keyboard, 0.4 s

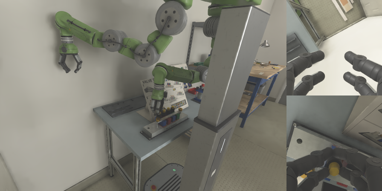R 103 434 766, 0 100 0, 43 0 90, 0, tips 19 -8 143, 18 5 142, -18 14 146, -18 -15 146. L -409 209 817, 0 100 1, -99 0 -16, 30, tips 19 23 147, 18 -23 147, -18 -23 146, -18 23 147. Base. Camera 551, 2 40 92, 100 -4 0

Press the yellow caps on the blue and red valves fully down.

R> r20 z12 thumb 0 -4 2 index 0 6 3 middle 0 7 3 ring 0 -6 3 L> x1
